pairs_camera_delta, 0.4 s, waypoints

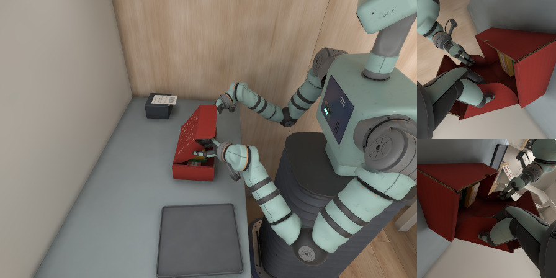R -42 -81 989, -93 22 29, -8 66 -75, 0, tips 14 34 103, 17 44 106, 3 42 103. L -46 43 856, -93 23 29, -7 66 -75, 0, tips 14 -34 103, 18 -45 104, 3 -42 102. Base. Camera 720, 2 -75 -66

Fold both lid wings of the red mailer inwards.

R: position x=+6 y=+5 z=+12 rotation rx=-0.2 ry=-1.8 rz=+1.4 grip=+1 thumb thumb_x=+1 thumb_y=+25 thumb_z=-13 index index_x=-2 index_y=-22 index_z=-12 middle middle_x=+1 middle_y=-1 middle_z=+0 | L: position x=+4 y=+18 z=+0 rotation rx=-0.1 ry=-1.4 rz=+1.6 thumb thumb_x=+0 thumb_y=-21 thumb_z=-10 index index_x=-2 index_y=+19 index_z=-11 middle middle_x=+0 middle_y=+2 middle_z=-1 | base forward=+0 left=+0 turn_left=+0.0
